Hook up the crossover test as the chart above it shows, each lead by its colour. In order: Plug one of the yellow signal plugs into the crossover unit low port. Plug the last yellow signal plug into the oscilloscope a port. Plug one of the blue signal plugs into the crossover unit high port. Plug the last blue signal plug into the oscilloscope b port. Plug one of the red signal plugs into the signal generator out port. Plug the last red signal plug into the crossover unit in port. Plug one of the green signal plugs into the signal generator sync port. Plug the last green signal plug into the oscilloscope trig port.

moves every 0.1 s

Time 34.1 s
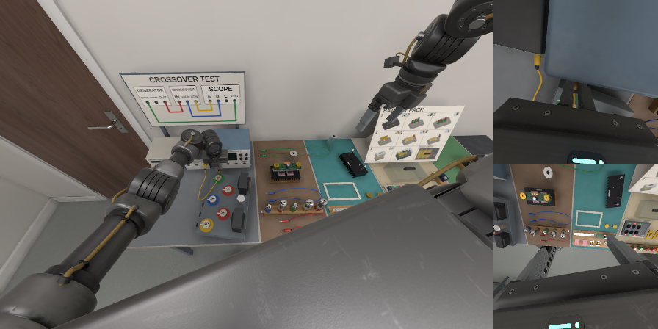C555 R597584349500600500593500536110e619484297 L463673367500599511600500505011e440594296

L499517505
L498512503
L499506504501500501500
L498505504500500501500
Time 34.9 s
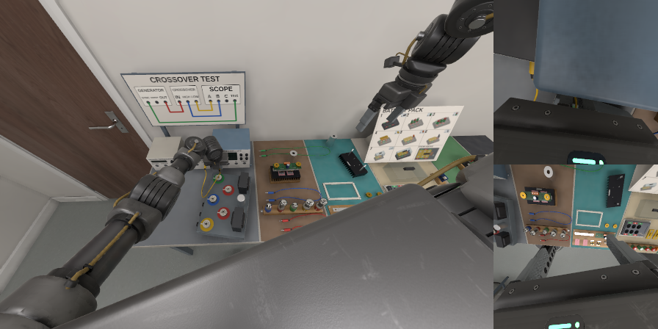C554 R597583349500600500593500536110e619484299 L463678371499598521600500505011e439598295

L499500507499500500500
L500500506
hold
hold
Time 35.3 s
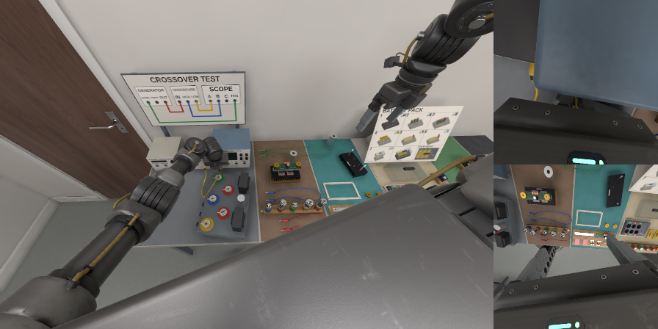C554 R597583350500600500593500536110e619484299 L463678372499597523600500505011e439600295

L500500506498500500500
L500500508499500500500
L501500509499500500500
hold
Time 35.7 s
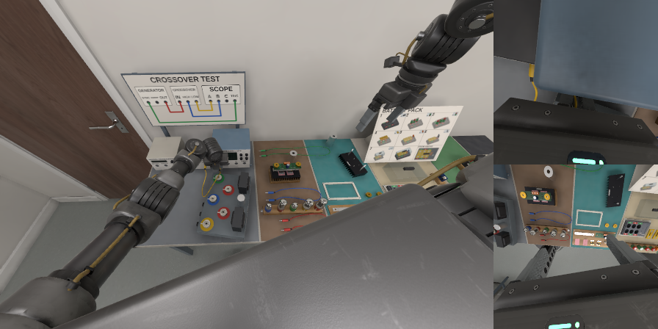C554 R597583350500600500593500536110e620484299 L463678373499597526600500505011e438601294

L500499507
hold
hold
hold
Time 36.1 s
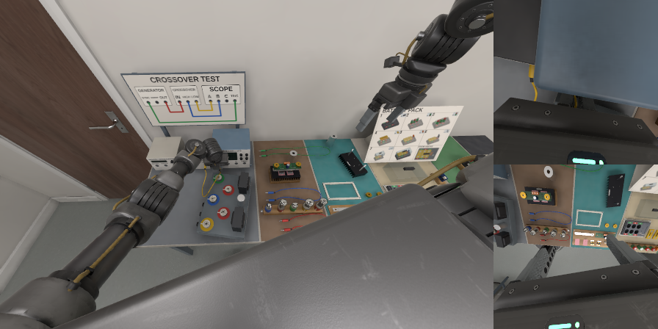C554 R597583350500600500593500536110e619484299 L463678373499596527600500505011e438601294

L501499503
L501499501496500500510
L501499501496500500508
hold
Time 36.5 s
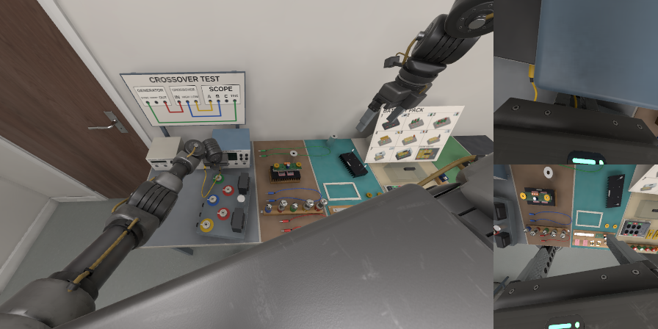C554 R597584349500600500593500536110e620484298 L463678372499596526600500505021e437603291

hold
L501499500
L501500496
R499501503 L500500491498500500482
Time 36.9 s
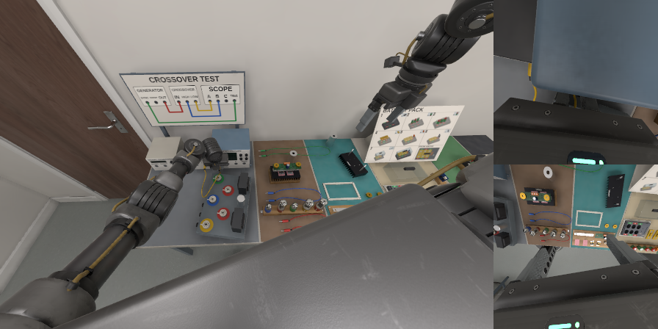C555 R597584349500600500593500536110e619484297 L463678370499597524600499505013e437602291

L499500491
L500500493
L500500497499500501500
hold
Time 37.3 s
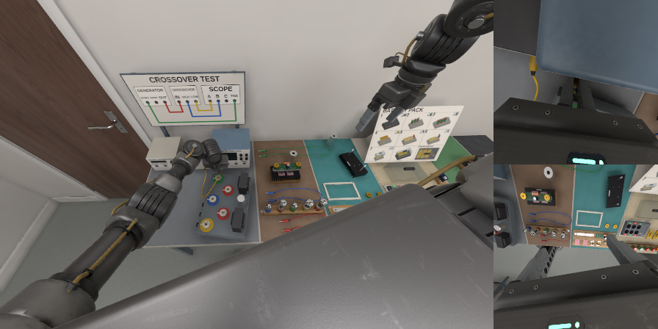C554 R597584349500600500593500536110e619484298 L462678369499597523600500505011e436604291

L501499505
L500500509
L500500511
R501500499 L500500512
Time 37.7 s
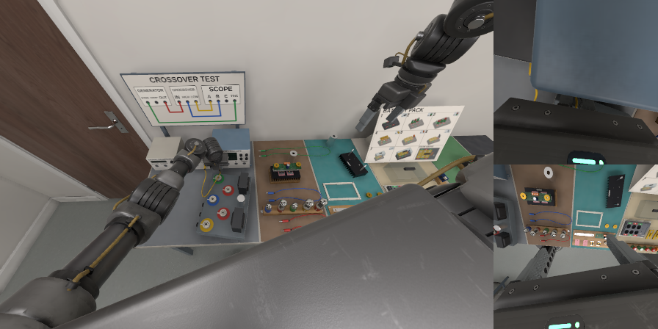C554 R597584350500600500593500536110e619484299 L462678372498597524600500505011e438601293

L500500511
L500500512500499499500
hold
hold
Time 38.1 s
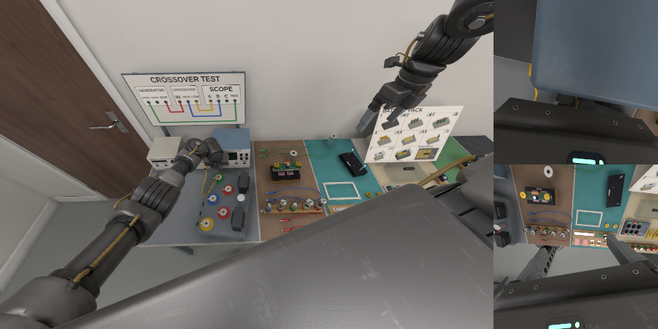C554 R597583350500600500593500536110e619484299 L463678373499597525600500505011e439600295

hold
R500502505
L500499510
L500499508
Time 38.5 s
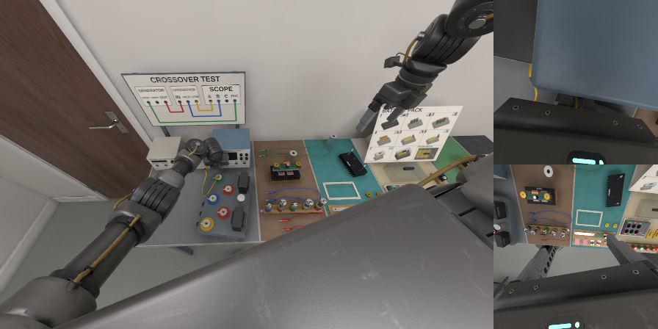C554 R597583350500600500593500536110e619484299 L462678373498597526600500505011e439600294

L500499507497500499500
L500499504
L501499501496500499510
L501499500496500499508
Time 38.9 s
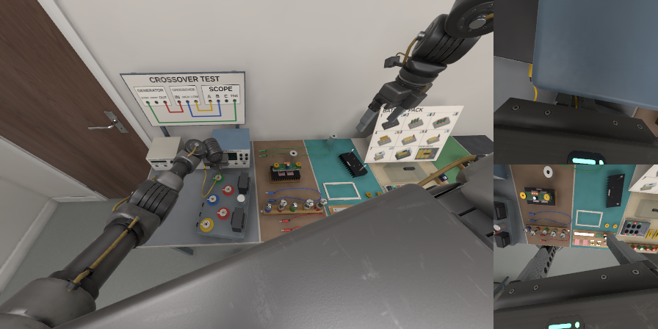C554 R597584349500600500593500536110e620484298 L463678372499597526600500505020e437602292

hold
R500500501
L499499500
L500500498
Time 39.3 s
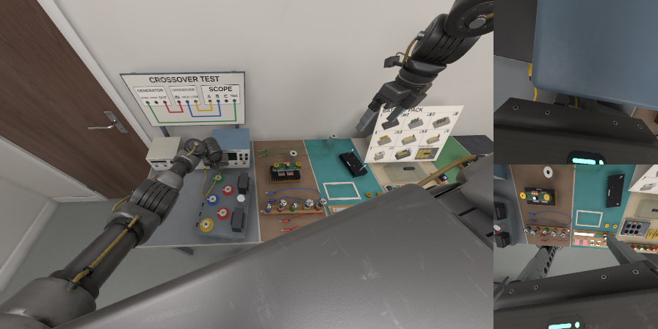C554 R597584349500600500593500536110e619484298 L462678371499597524600499505019e437601292

R499501502 L500500495
L499500494
hold
hold
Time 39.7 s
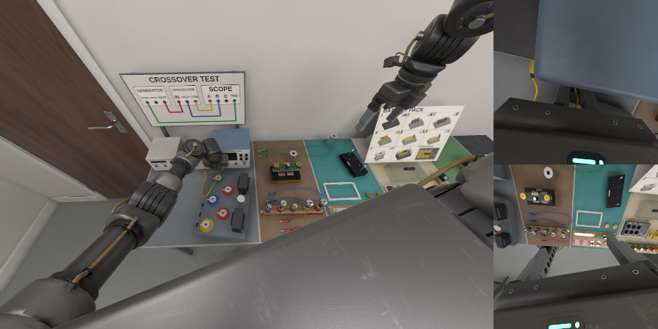C555 R597584349500600500593500536110e619484298 L462678369499597523600500505019e436603291

L500500499500499500481
hold
hold
R501500500 L501500501
